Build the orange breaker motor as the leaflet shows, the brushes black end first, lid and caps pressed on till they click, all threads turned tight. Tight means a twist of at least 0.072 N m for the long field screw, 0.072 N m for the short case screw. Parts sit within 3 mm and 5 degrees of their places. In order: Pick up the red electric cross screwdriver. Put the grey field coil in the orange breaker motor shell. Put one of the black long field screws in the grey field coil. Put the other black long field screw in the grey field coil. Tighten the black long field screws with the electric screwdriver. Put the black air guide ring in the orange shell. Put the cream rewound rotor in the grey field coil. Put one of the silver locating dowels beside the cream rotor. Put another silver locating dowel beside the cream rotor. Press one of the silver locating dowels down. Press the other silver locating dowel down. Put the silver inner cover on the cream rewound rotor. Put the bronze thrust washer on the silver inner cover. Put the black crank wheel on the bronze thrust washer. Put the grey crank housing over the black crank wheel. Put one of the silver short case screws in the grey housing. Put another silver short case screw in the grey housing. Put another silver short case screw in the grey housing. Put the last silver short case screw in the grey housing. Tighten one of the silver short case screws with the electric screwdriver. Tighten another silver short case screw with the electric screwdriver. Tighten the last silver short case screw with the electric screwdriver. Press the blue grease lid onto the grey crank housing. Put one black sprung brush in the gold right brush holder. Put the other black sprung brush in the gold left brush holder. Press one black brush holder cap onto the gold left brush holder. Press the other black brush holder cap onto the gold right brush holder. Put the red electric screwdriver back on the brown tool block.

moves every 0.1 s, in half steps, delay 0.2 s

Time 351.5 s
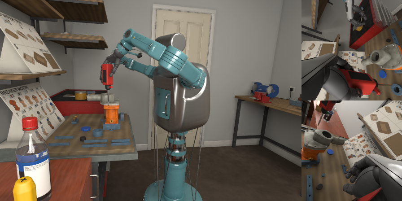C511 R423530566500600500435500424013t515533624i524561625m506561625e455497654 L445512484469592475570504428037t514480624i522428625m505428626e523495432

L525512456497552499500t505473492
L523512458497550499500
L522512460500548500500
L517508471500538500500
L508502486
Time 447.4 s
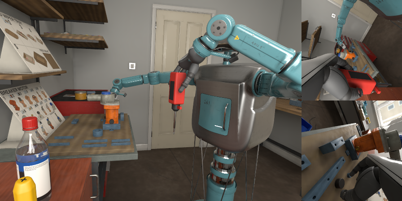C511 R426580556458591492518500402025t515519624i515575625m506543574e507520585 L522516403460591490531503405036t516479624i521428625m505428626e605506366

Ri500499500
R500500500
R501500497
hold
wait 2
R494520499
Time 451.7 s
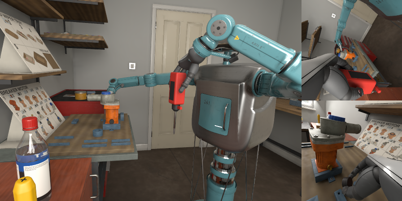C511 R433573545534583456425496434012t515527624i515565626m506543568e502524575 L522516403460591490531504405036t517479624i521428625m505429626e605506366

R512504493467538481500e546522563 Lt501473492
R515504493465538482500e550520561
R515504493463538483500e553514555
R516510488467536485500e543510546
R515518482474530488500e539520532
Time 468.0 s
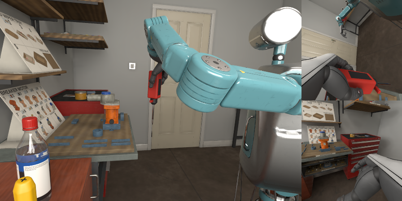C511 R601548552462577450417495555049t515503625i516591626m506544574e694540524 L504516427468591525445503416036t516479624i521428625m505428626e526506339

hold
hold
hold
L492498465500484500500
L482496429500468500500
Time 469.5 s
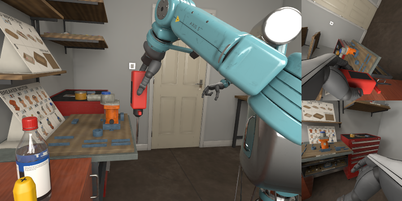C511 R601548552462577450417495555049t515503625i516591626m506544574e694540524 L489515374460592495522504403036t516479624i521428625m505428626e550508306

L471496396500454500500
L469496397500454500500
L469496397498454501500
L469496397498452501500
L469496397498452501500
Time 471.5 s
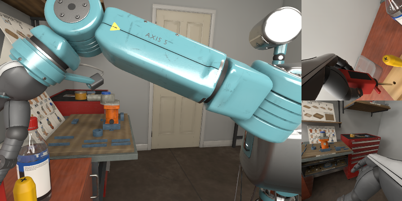C511 R601548552462578450417495555049t515503625i516591626m506544574e694540524 L448532298497591460600503498036t515479624i521428625m505428626e542509313

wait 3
L502496503
hold
hold
L500498500
Lt504473493
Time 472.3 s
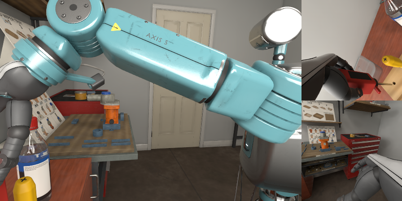C511 R601548552462578450417495555049t515503625i516591626m506544574e694540524 L448532298497591460600503498036t515479624i521428625m505428626e542509313

L501504502499500503500
L501512502500504504500
L500518500502504503500
L500522500
L501522502501502502500
L501520502
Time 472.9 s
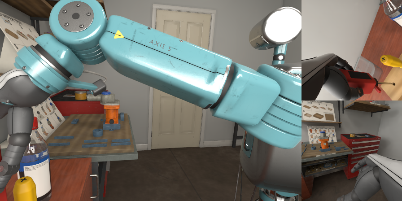C511 R601548552462578450417495555049t515503625i516591626m506544574e694540524 L448535298494592460600505497036t517480624i521428625m505429626e544511311

L501514502
hold
hold
hold
L500512500t501473492
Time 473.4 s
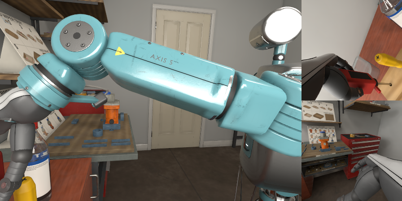C511 R601548552462578450417495555049t515503625i516591626m506544574e694540524 L448539299493592460600506496036t517480624i521428625m505429626e545512310

L500526500
L500534500
L500534500
L500534500
L501532502
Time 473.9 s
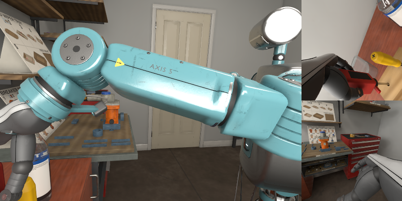C511 R601548552462578450417495555049t515503625i516591626m506544574e694540524 L448545298493592460600506496036t516479624i521428625m505429626e546514309

L501526502
L502520499
hold
L500502500
hold
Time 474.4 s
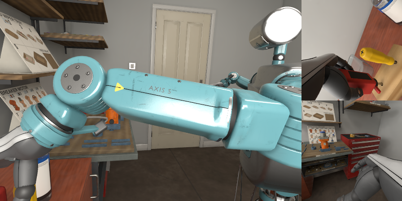C511 R601548552462578450417495555049t515503625i516591626m506544574e694540524 L448553298493592460600506496036t516479624i521428625m505429626e546516308

L501498502
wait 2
L500500500
L500502500
L501504502
L501504502
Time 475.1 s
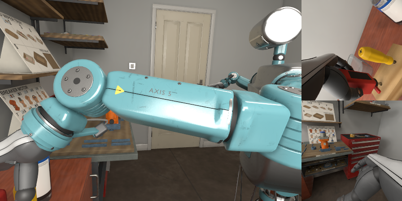C511 R601548552462578450417495555049t515503625i516591626m506544574e694540524 L448553298493592461600506496036t516479624i521428625m505429626e546516308

L500498500
hold
hold
hold
hold
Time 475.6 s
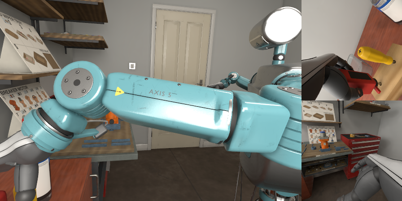C511 R601548552462578450417495555049t515503625i516591626m506544574e694540524 L448553298493592461600506496036t515479624i522428626m505428626e546516308

hold
Lt502474493i500518496
L500500500t501487498i500509499m500503499
Lt500501500i499500500m500500501
Li499499500m500499500
Lt500501500i500498500m500498500
Lt500501500i500498500m500498500
Lt500503500i500497500m500496500
Lt500508499i500492499m500491499
Lt500512500i500487500m500487499
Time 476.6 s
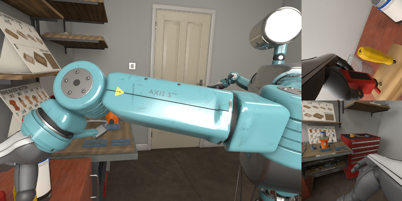C511 R601548552462578450417495555049t515503625i516591626m506544574e694540524 L448553298493592461600506496043t515483625i521424626m505425627e546516308

Lt500515500i500484500m500484499
hold
hold
hold
hold
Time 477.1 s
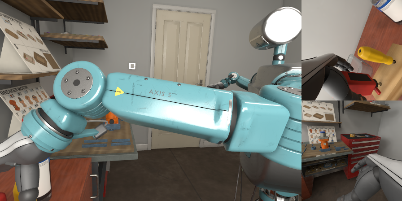C511 R601548552462578450417495555049t515503625i516591626m506544574e694540524 L448553298493592461600506496077t515499625i521407626m505407625e546516308

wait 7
L501490506
L503472512
L504454518
L504440526
L507432531
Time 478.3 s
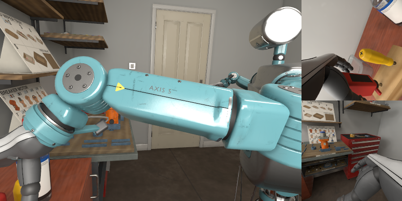C511 R601548552462578450417495555049t515503625i516591626m506544574e694540524 L448549300493592461600506496078t515500624i521407626m505407625e546515309

L510430536
L524444539
L544464541
L559482541
L566492542
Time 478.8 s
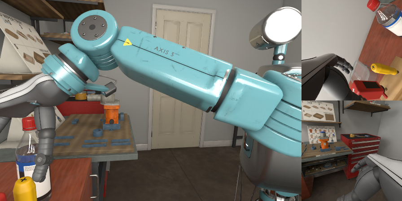C511 R601548552462578450417495555049t515503625i516591626m506544574e694540524 L452533309493592460600506496078t515500624i521407626m505407625e547512308

L567496543
L564496543
L556496538
L548498532
L533500522
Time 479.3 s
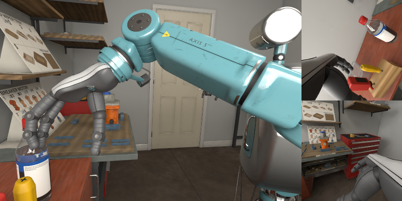C511 R601548552462578450417495555049t515503625i516591626m506544574e694540524 L469531321492591460600506496078t515500624i521407626m505407625e555512302

L515500509
hold
hold
hold
hold
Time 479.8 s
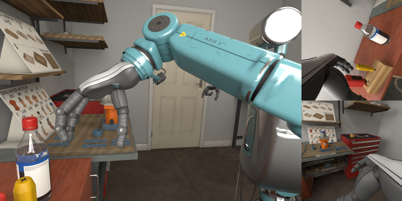C511 R601548552462578450417495555049t515503625i516591626m506544574e694540524 L475530324493592460600506496078t515500624i521407626m505407625e557511301

hold
hold
hold
hold
hold
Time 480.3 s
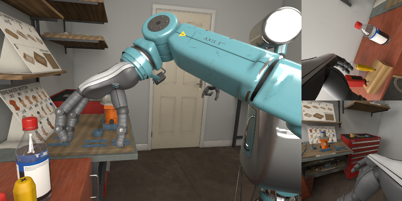C511 R601548552462578450417495555049t515503625i516591626m506544574e694540524 L475530324493592460600506496078t515500624i521407626m505407625e557511301

hold
hold
hold
hold
hold
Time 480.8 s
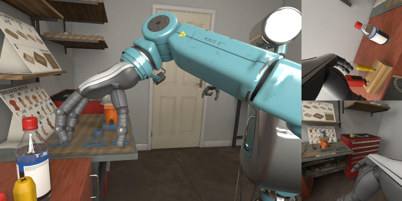C511 R601548552462578450417495555049t515503625i516591626m506544574e694540524 L475530324493592460600506496078t515500624i521407626m505407625e557511301

done
